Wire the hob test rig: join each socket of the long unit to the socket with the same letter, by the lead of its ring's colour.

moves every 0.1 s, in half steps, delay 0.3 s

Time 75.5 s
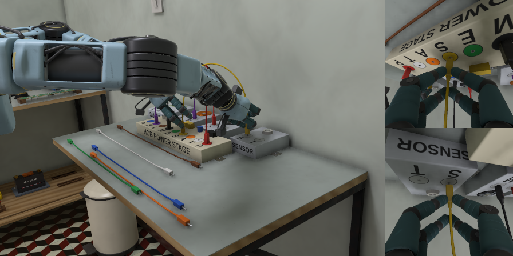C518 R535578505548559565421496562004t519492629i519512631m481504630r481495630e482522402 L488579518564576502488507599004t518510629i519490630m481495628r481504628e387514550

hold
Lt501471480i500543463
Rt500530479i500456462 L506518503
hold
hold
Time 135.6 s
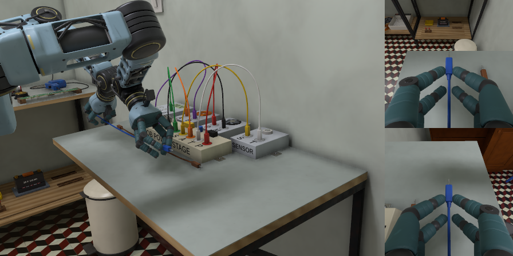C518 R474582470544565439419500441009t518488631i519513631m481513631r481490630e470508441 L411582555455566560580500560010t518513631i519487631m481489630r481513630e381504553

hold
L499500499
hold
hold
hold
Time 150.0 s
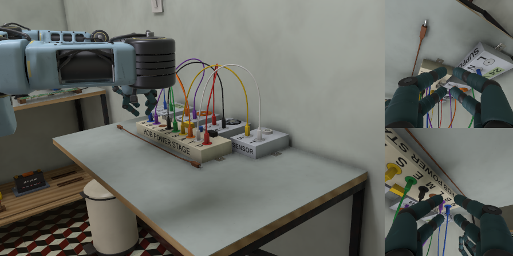C518 R460568517497586551401503490017t518483631i519516631m481517631r481484631e481521415 L435569583545586476549498587014t518516630i519486630m481486630r481514630e340513566

R597514390497464500500 L483512465503528503500
R597514390497464500500 L486514465503528503500
R595516392497466500500 L485516467503528503500
R595518395497466500500 L486518468501526501500
R593524398497468500500 L486522468500526503500
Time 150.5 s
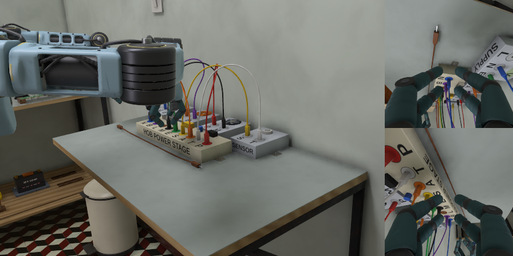C518 R478571496485587547406502466017t518483631i519517631m481517631r481483631e481523396 L432571577539587469565499576018t518517631i519483631m481483631r481517631e339514566

R583532405496468499500 L488530469502524504500
R561548428494476497500 L492546476503520506500
R538562456491484497500 L495560485504512507500
R515562481493492496500 L498562493504506507500
R504552493493498496500 L497550497504502504500
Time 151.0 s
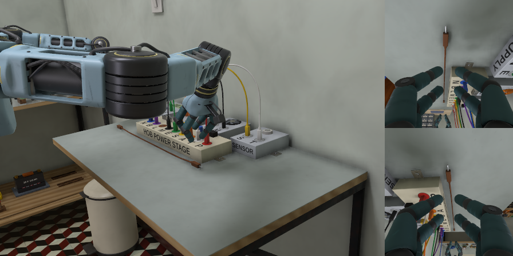C518 R497576475474588541417501445017t518483631i519517631m481517631r481483631e479524384 L429576570530588463578499562018t518517631i519483631m481483631r481517631e340515566

R499530499496500496500 L499532499
hold
L497504497
R499500499
R499500499
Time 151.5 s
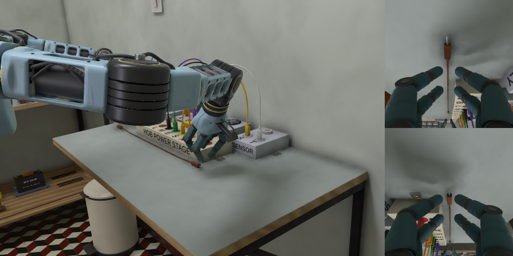C518 R500587471474590535419500441017t518483631i519517631m481517631r481483631e478527385 L429587569526590464581500559018t518517631i519483631m481483631r481517631e343518566

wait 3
R497500500 L499498501
hold
hold
R497498500
hold
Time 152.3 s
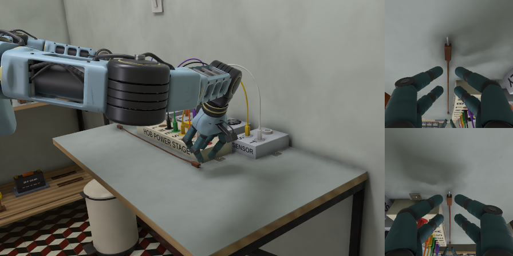C518 R500587471474590535419500441017t518483631i519517631m481517631r481483631e478527385 L429587569526590465581500559018t518517631i519483631m481483631r481517631e343518566

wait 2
L496514496
L494528495t500495500i500504500m500505500r500496500
L493534496
L494530497500502500500i500504500r500496500
L497524497t500499500i500502500m500501500r500498500
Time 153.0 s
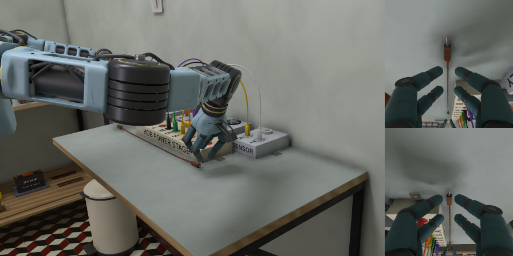C518 R500587472474590535419500441017t518483631i519517631m481517631r481483631e478527385 L428589569526590465581500559018t518517631i519483631m481483631r481517631e343519566

R499500499 L499518499i500500501r500501500
L499512499i500501500m500501500r500499500
L499506499t500499500
hold
hold
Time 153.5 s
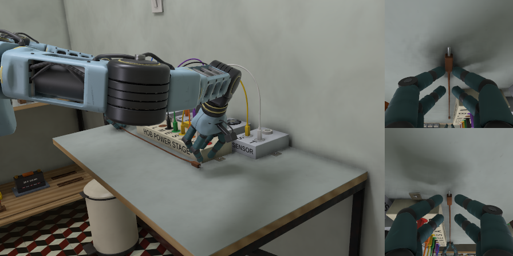C518 R500587472474590535419500441017t518483631i519517631m481517631r481483631e478527385 L428594569525590464581500558010t518513631i519486631m481487631r481513631e344521566

L506504481e508492500
L513502463e508492500
L521502443500500500500
L522500436
L521500440
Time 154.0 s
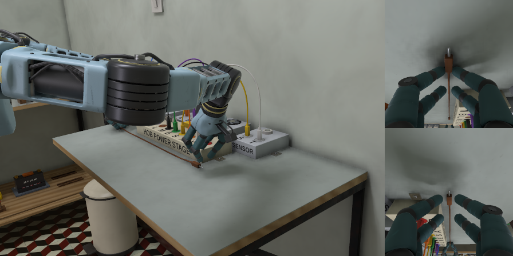C518 R500587472474590535419500441017t518483631i519517631m481517631r481483631e479527385 L428594568525590465581500559010t518512631i519487631m481488631r481512631e344520566

L517500450
L512502467
hold
hold
hold
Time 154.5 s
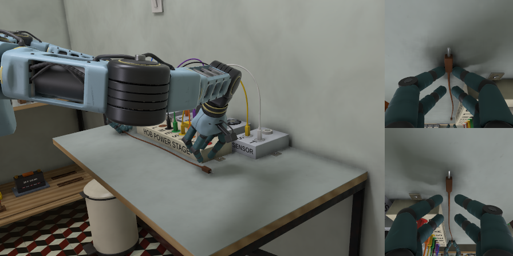C518 R500587472474590535419500441017t518483631i519517631m481517631r481483631e478527385 L433594556525590465581500559010t518512631i519487631m481488631r481512631e347519566

L498502496
hold
R499508499e502496504
R497522500500502500500
R496532502t500505500i500496500m500496500r500504500
R497534500501502501500
R497530500i500496500m500496500r500504500
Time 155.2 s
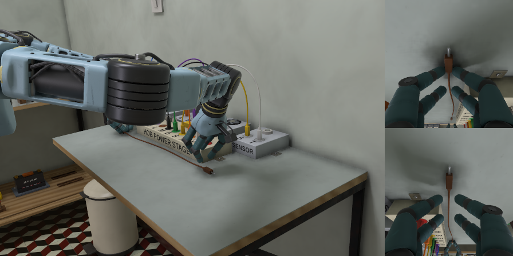C518 R500588472474590535419500441017t518483631i519517631m481517631r481483631e479527385 L433594555525590465581500559010t518512631i519487631m481488631r481512631e347519566

R499524499i500499500m500499500r500502500
R499514499r500499500
R499508499i500499500m500499500r500501500
Ri500498500
Rr500501500
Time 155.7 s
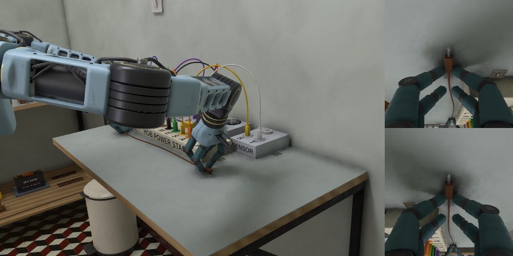C518 R500594472474590536419500442010t518488631i519513631m481513631r481487631e478529386 L433594555525590465581500559010t518512631i519487631m481488631r481512631e347519566

hold
Ri500497500
R497504497499500499500 L498502496
R490506493496500496500 L497502494504500504500
R483506489490498493500 L494502492510498507500
R474508484483498489500t501502499i500498500 L491504486516498512500
R468510481478498485500 L490506485519498515500
R473512485474498484500t501504499 L490508485523498519500
